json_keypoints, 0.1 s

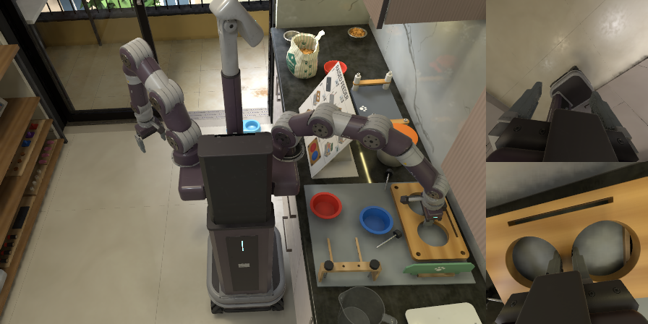R -192 -679 26, 5 -19 -98, -100 5 -6, 22. L 238 368 49, 0 0 -100, 64 -77 0, 94. Base. Camera -908 -30 1260, 64 1 -77, -3 -100 -4
{"right": {"points": [-197.7, -656.6, 143.8, -170.7, -680.4, 27.4, -213.0, -678.5, 24.9]}, "left": {"points": [237.2, 367.7, 169.5, 274.0, 324.3, 49.4, 201.2, 412.1, 49.5]}, "base": [0.0, 0.0, 0.000]}

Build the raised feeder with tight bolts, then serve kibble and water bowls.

{"right": {"points": [-197.3, -656.1, 143.8, -181.0, -679.9, 26.8, -201.6, -678.9, 25.6]}, "left": {"points": [237.5, 367.4, 169.6, 274.1, 324.0, 49.5, 201.4, 411.8, 49.7]}, "base": [-0.1, 0.0, 0.000]}
